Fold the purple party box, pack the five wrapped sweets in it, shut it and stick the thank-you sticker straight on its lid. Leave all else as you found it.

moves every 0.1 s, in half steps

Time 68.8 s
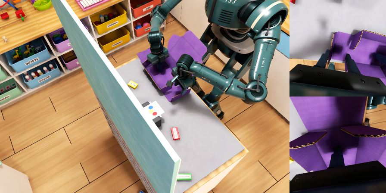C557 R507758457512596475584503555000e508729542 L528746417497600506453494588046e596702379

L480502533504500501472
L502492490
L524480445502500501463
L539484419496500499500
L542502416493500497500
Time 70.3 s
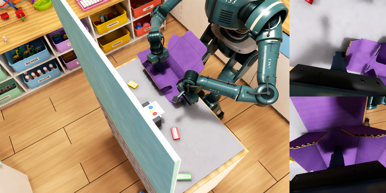C557 R507758456512596476584503555000e508729542 L536759403500600500453500588000e607703376

L470514553
L479506541
L485500526
L489498517e486496503
L491490512507500503500
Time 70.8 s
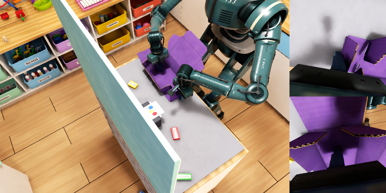C557 R507758456512596476584503555000e508729541 L532760411500600500453500588000e599706379

L490480513516502508500
L488474519530502516500
L485470526542500523500
L480470535546500525500
L477474542545502522500
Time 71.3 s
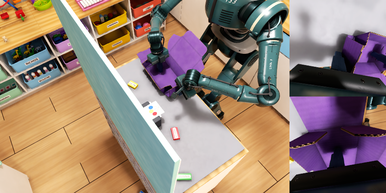C557 R507758456512596476584503555000e508729542 L530753413486596526455471584000e608705377

L474478550541502521500
L477476541536500518510
L482472529525500514500
L486470518514500508540
L492480510507500503532
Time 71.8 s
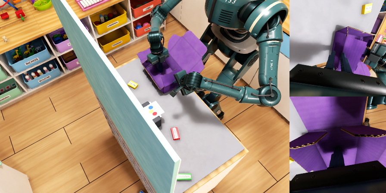C557 R507758456512596476584503555000e508729542 L525745424473582550462443573023e611708378

hold
hold
hold
hold
L499502504501502498500
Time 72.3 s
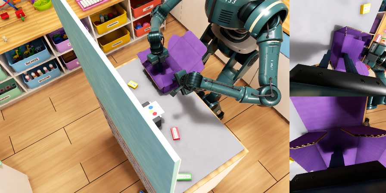C557 R507758456512596476584503555000e508729542 L525745424473582551462442572041e611708378

L496502526507510488500
R500516500 L494502547513518479500
R499488504e501502498 L494502536510514485500
R495456507502498501540 L499502514505506493500
R494430510509500506540
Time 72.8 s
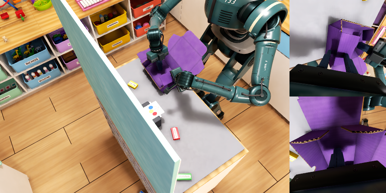C557 R506754457513596477583502555000e507729541 L524745431487580559463441572041e603710380

R490428520516502508540e464456477
R483442532522502511540e453442494
R475456546523502511540e449432510
R473476556522502509540e455436527
R472492560520504508540e464444535
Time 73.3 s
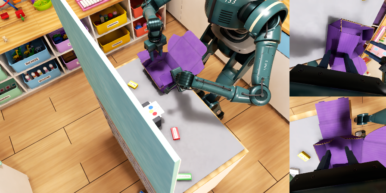C557 R500740469502600496585500553049e496714541 L524745431487580559463441572041e603709380

R483502538513502505540e477462525
R495504513506500502540e489480511
R499502502502500501540e497494501
R498500499500500500537e500498500
hold
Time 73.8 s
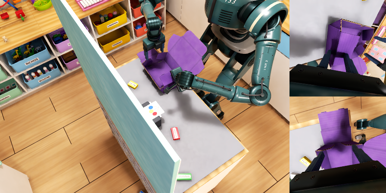C557 R499740472500600500585500553094e492708544 L524745431487580559463441572041e603709380

R500502500
hold
hold
R503500499 L499502502
hold
hold
